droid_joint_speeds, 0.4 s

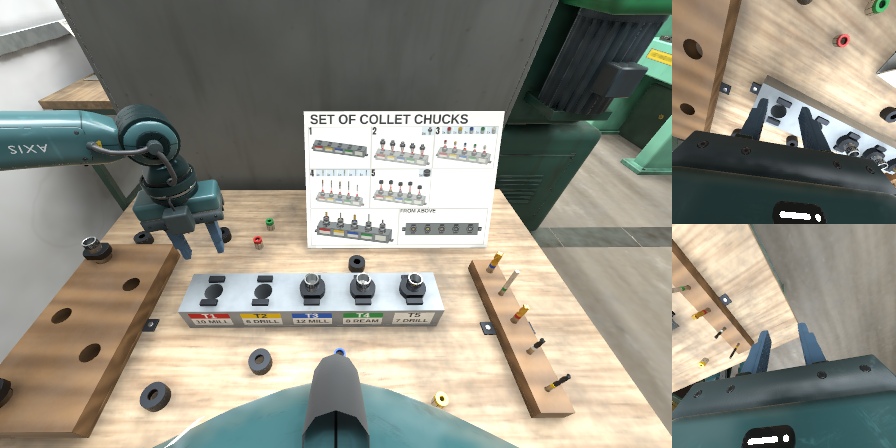R joints 110 106 -101 120 -91 100 -151, 281 -479 168, 0 0 -100, -25 -97 1, 39. L joints 109 50 -116 108 -81 76 -111, 439 232 133, -1 -1 -100, 26 -97 0, 44. Torso joints 435. Base. Head 0 44. Camera 111 0 506, 72 0 -69, 0 -100 0

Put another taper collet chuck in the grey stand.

[0.00, 0.00, -0.01, 0.00, -0.01, -0.01, 0.00, 0.65, -0.01, 0.39, -0.03, -0.33, -0.04, 0.11, -0.69, 0.60, 0.003, 0.000, 0.000, 0.000, 0.00, 0.00]
